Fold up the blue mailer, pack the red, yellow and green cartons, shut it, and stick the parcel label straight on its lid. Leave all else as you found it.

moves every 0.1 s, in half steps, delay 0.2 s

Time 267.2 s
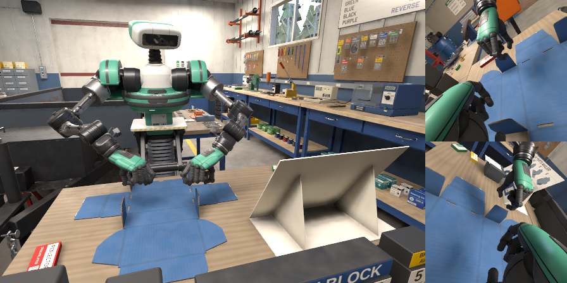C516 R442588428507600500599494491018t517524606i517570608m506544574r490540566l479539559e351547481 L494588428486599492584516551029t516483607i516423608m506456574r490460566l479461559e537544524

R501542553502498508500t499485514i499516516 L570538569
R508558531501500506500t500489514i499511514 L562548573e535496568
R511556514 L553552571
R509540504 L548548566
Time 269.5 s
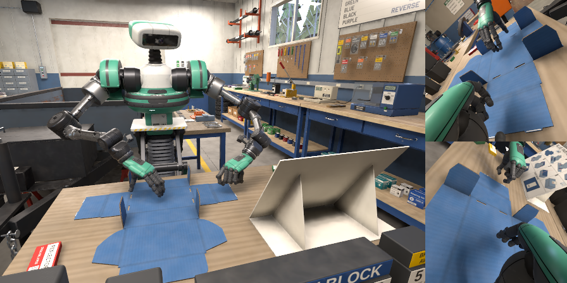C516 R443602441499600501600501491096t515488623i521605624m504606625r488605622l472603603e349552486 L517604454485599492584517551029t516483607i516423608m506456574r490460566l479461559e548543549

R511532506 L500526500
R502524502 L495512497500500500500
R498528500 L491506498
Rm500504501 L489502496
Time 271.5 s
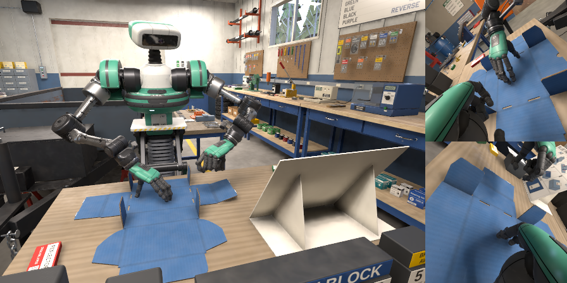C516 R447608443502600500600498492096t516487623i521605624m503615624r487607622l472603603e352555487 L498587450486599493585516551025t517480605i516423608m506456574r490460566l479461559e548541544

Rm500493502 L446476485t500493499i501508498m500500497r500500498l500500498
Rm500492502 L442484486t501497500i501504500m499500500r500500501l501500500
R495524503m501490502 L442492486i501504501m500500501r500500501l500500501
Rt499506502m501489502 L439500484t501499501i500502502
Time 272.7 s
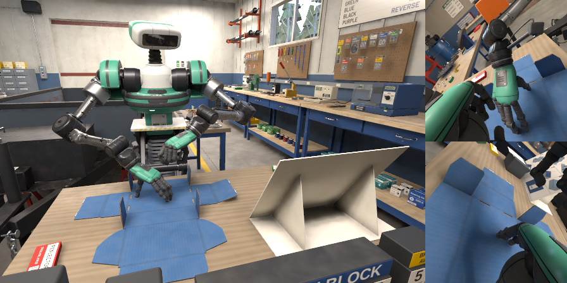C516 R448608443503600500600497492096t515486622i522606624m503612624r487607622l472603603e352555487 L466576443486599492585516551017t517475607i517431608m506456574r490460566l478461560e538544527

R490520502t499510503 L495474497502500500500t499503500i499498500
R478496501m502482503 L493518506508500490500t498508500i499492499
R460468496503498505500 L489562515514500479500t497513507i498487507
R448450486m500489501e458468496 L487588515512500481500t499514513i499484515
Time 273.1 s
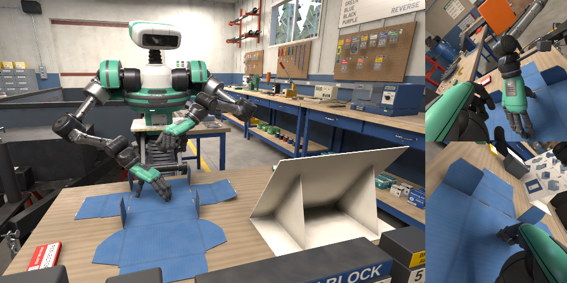C516 R447608443503600500600497492096t515488623i521606624m504607625r487607622l472603603e351555487 L465567443487599493585514551020t517477607i517429608m506456574r490460566l478461560e539541524

R441446480500500498500t500495499m499507499 L488596511506500489500t500512515i499491514
R427462474501500494500t500493498m499513498 L491600508503500493500
R416478468500500490500m499513498 L495594503t500503504i500498502
R408486462500500488500t501496499 L496574499i500498501
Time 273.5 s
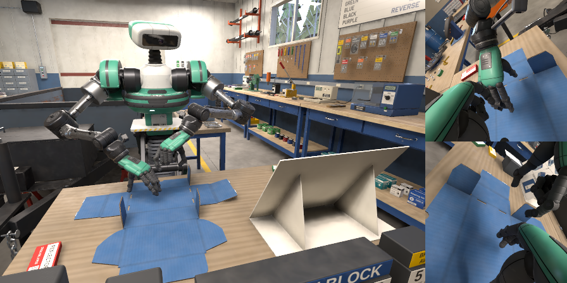C516 R436598440503600500600497492093t515493625i521606624m505596627r487607622l472603603e341549488 L463585446499600501586501552045t515494621i515412623m506456574r490460566l478461560e535546524

R404492461500500488500 L496550499t500501500
R404496463500500488500 L496524499
R405500465500500490500m500501500 L500508500
R410506470
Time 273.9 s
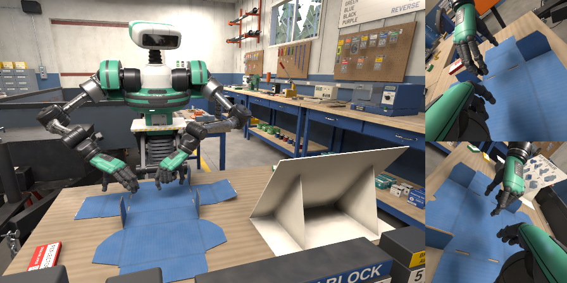C516 R416596432512599499599488492096t515488623i521606624m504606625r487607622l472603603e331544494 L462599446500600501586500552047t515495623i515411624m506456574r490460566l478461560e533549525

R419510476502500498500
R441512484
R461510490500500500500
R481506496
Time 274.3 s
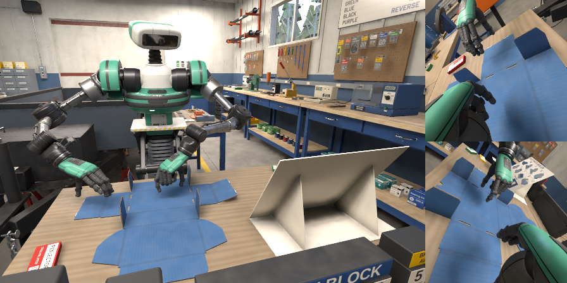C516 R400596426516599500598484492096t515488623i521606624m504606625r487607622l472603603e328543496 L462600446499600501586500552048t515496623i515411624m506456574r490460566l478461560e533549525

hold
hold
hold
Li500499500
Lt500504501i501495501m499499511r500501505l501501501
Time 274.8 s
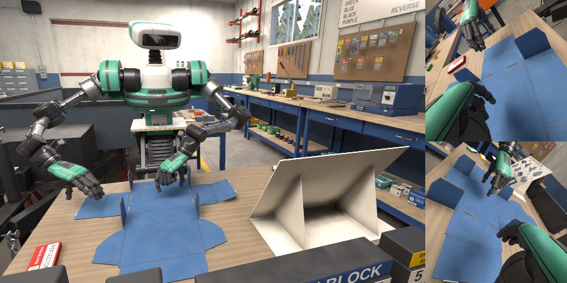C516 R395598425516599500598484492096t515487623i521606624m504606625r487607622l472603603e327542497 L462600446499600501586500552048t515496623i515411624m506456574r490460566l478461560e533549525

Lt500510501i504491502m498486535r499499525l502505512
Lt500513500i505486500m498463546r496473550l499490538
Lt500512499i505492500m499443537r497442548l493457546
Li503494499m500458516r499442528l491437529
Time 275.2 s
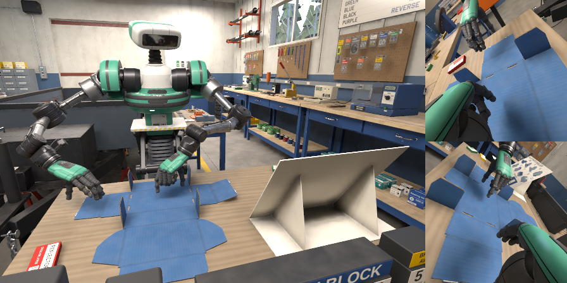C516 R395598425516599500598484492096t515487623i521606624m504606625r487607622l472603603e327542497 L462600446499600501586500552062t515503624i517402626m505451600r490462583l480465568e533549525

Lm500476501r500459505l494450505
Lm500488499r501483498l499473493
Lr500492498l501490495
Ll500493496
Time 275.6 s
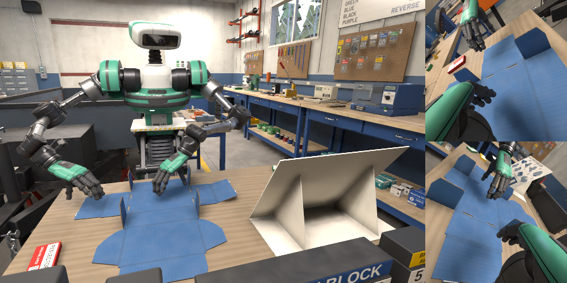C516 R395598425516599500598484492096t515487623i521606624m504606625r487607622l472603603e327542497 L462600446499600501586500552096t515512623i521396625m504398625r487396622l472402606e533549525

Rm500498500 Lm500499500
Ri498500500m500481499r500489501l500499501
Ri496500500m500456485r500458495l502477506
Ri495499500m501445462r502437467l506447496
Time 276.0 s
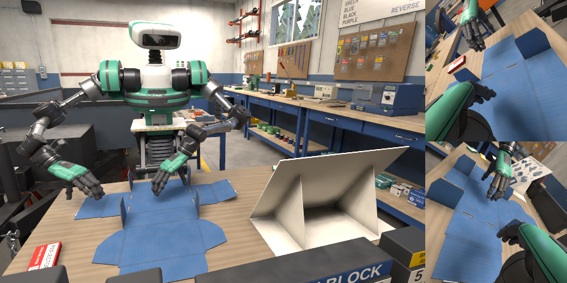C516 R395598425516599500598484492096t515487623i520606624m504601625r488604622l472603603e327542497 L462600446499600501586500552096t515512623i521396625m504394625r488393621l472398603e533549525

Ri496499500m502459456r503449448l507440468
Rm502483469r502478454l504463454
Rl502489466
Rm500499494l500500484
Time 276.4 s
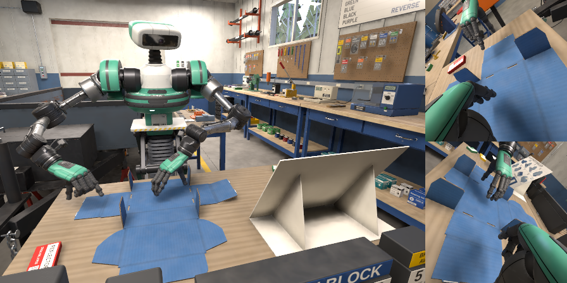C516 R395598425516599500598484492072t516488623i515606624m506544581r490540574l479538577e327542497 L462600446499600501586500552096t515512623i521396625m504394625r488393621l472398603e533549525

Rm500500496r500500498l501500495
Rt499501500i500497501m500500497r500500498l500500496
R498504500t499506502i500488502 L498514502
R498512500t500511501i500484499 L497536505
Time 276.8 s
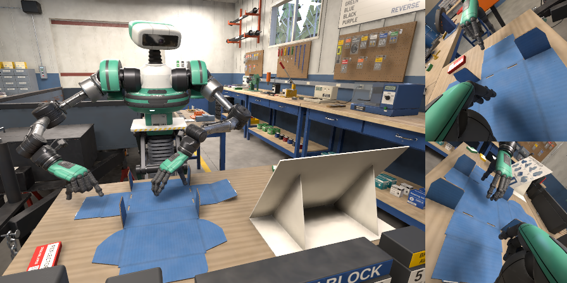C516 R395598425516599500598484492072t515488623i515605624m506544575r490540567l479538561e327542497 L462600446499600501586500552096t515512623i521396625m504394625r488393621l472398603e533549525

R498516500t500514501i500486496 L497546507498502500500
R496514499t500512498i500489489 L499540504
R496512499t500510493i501489484 L498526502
R496512501t500511485i500496492 L500524502
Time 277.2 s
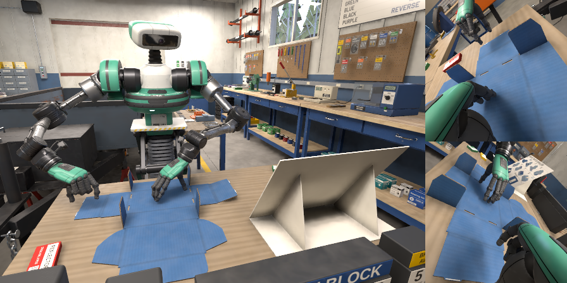C516 R395601425516599500598484492047t515503624i515585620m506544575r490540566l478539559e327543497 L461607447499600499586501551096t515512623i521396625m505394625r488393621l472398603e531552526

R498514498t501510485i501497494 L500524502
R497514496502500502500t500504491i500499497e501498496 L502524502
R497514496t500500499i500499500 Lm499498501
R497512496t500506499i501494498m500500498r500500499l501501499 L503524504t500498501m499497502
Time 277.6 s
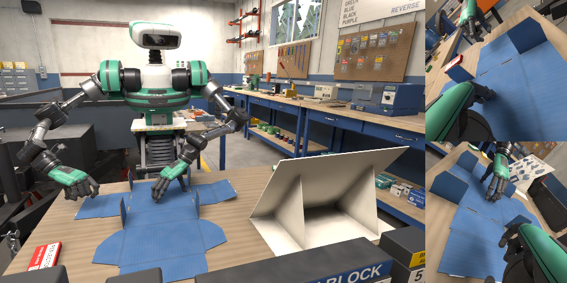C516 R394603425516599500598484492031t516515609i516578609m506544575r490540566l478539559e328544497 L461607446497600498586503551096t515514622i521396625m505395624r488393621l472398603e531552527

R499510496t500502498i500499499m500500499r501500500l501500500
R497508496t500506498i500496498m500500499r500500499l501500499 Lt500497501m499496501
R497508496t500499499i499503500m500500501r500500501l500500501 Lt500497501m499496501
R499508496i500502500 Lm499495501
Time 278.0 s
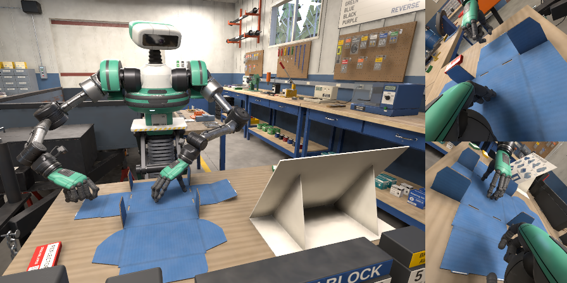C516 R393605425515599500599485492027t516518608i516575607m506544573r490540566l479539559e328544497 L461607447497600497586504551096t515513623i521396625m504396625r488393621l472398603e531552527

Lt500497501
R500504498
R500512498 Lt500497501m499495501
R501526496 Lm498494501
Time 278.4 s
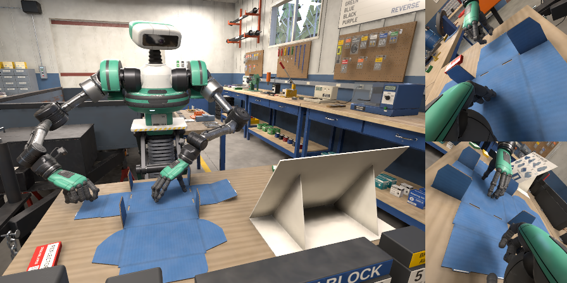C516 R393606425515599500598485492028t516517607i516577607m506544574r490540566l479539560e329545497 L461607447497600497586504551096t515513623i521396625m504395625r488393621l472398603e531552527

R501530496 Lt500497501
R502526498
R504516499 Lm498493500
R506508499 Lt500497501
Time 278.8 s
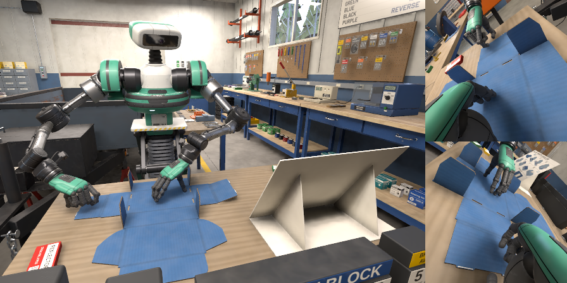C516 R393611425515599500598485492028t516517607i516577607m506544574r490540566l479539560e330547497 L461607447497600497586504551096t515512623i521396625m504395626r488393621l472397603e532552527

R510504498
R514504499t500499500 Lm499493499
R512502500
R508500500
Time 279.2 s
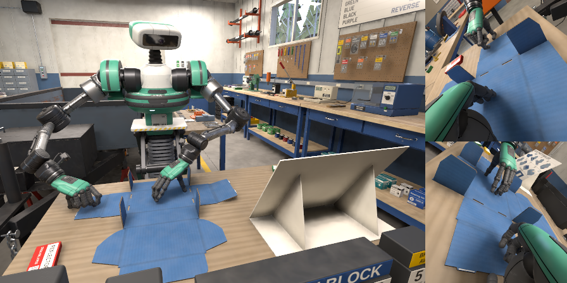C516 R395611425515599500599485492028t516517607i516577607m506544574r490540566l479539560e331547497 L461607447497600497586504551096t515512623i521396625m504395626r488393621l472397603e532552527

R512492500 Lm499494500
R516480501t502501499 Lm499496500
R523468503t502502499
R527460505t503504498 L503522504505500497500t501495502m500499501
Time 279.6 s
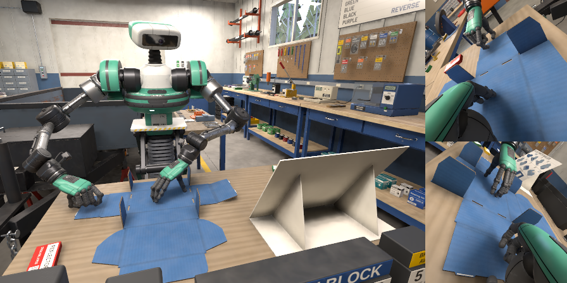C516 R396609426515599500599485492032t514513608i516577607m506544574r490540566l479539560e330547497 L461607446498600498586503551096t515514623i521396625m503389624r488393621l472397603e531552527

R536454507t503505498 Lm500501501
R543448509t503506497 Li500498499m500502502
R549446510t502506497 Lt502493503i500497499m501502502
R551448512 Li500498500m502502502
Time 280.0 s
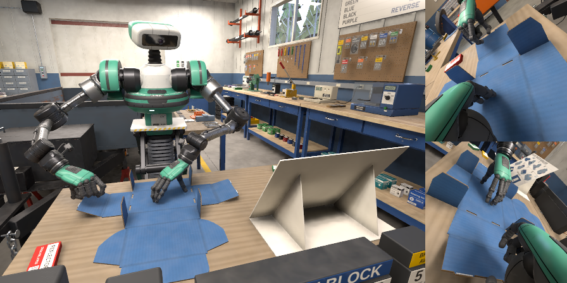C516 R401600427515599500599485492031t516515607i516577607m506544574r490540566l479539560e329544496 L461607446498600498586503551096t514515622i521396625m502390624r488393621l472397603e531552527

R551452512 Lt503492503m502503502
R547452509t500499500e505486485 Lt503492503m502504502
R549456510500500500500t499500501i500498500 Lm502505502
R549460510t499503500i500495499m500500498r500500498l500500498 Lt503492503m502506502
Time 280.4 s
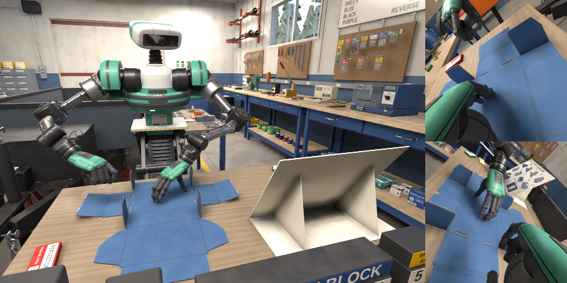C516 R411590429515599500599485492025t517520605i516577607m506544574r490540566l479539560e329543494 L462607446497600498586504551096t514514622i521395624m503390625r488393621l472397603e532552527

R551468512t499502500i500496500m500499500r500500499l501500500 Lm502507501
R553472511t500506499i501494498m500500499r500500499l500500499 Lt503491503m502507502
R556482513t500500501i500498501m500500501r500500501l500500501 Lm502508502
R558488513t501501501i500497501 Lt503490503m502508502
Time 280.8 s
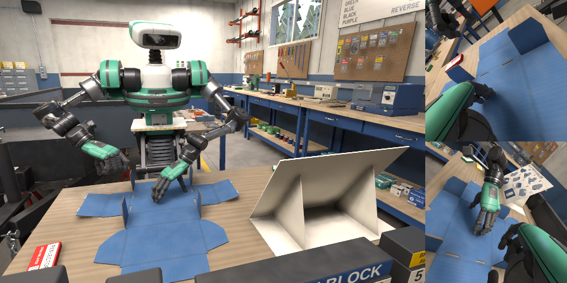C516 R421582432515599500599485492022t516521606i517573607m506543574r490540565l479539559e332541491 L462607446498600498586503551096t514514622i521395624m503390624r488393621l472397603e531552527

R560496514t501501501i500497502 Lt503489503m502509502
R560502514t501503500i500499500
R558510514t500506498i501494498m500500499r500500499l501500499 Lm503510503
R558516514t500500499i500500499m500500501r499500500l501500500 Lt503488503m503511503
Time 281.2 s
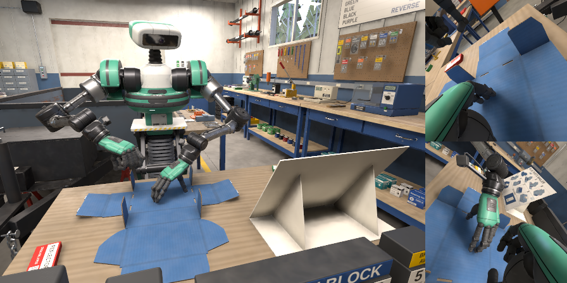C516 R434580435515599500599485492017t517524607i517569608m506544574r490540566l478539560e338544487 L462607446498600498586503551096t515514622i521395624m503390624r488393621l472397603e531552527

R543498509t500498500i500502500m500500501r499500500
R521464504t500497501m500500501r500500501 Lt503488503m502512502
R508442498r501500500
R504438497 Lm502513503
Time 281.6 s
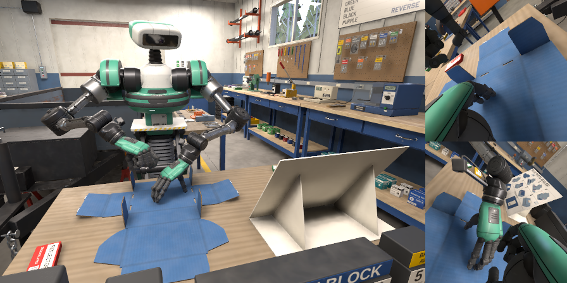C516 R444580438515599500599485492016t517525606i517569607m506544575r489540566l479539560e344547484 L462607446498600498586503551096t515513622i521395624m504391625r488393621l472397603e531552527

R504448499 L499524506t503488504
R504462497t500499500i500501500 Lm503513503
R501500506502500508500t499494500i499506500 L510504510m503513503
R501544516503500522500t498488505i498511505 L525476513t502488503m502514503e524480505
